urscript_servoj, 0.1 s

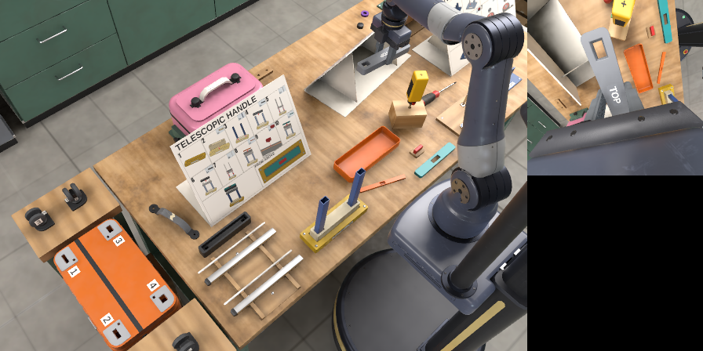R joints 18 30 72 0 78 78, 517 -147 1149, -1 0 -100, -99 11 1, 35. Torso joints 587. Base. Camera -97 831 2189, 42 -35 -84, -64 -76 0
servoj([0.3107, 0.5252, 1.2546, -0.0006, 1.3652, 1.3696])
rq_move(174)
set_torso([0.587])
set_base([0.000, 0.000, 0.0000])

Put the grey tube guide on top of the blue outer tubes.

rq_move(255)
set_base([-0.034, 0.048, -0.0018])
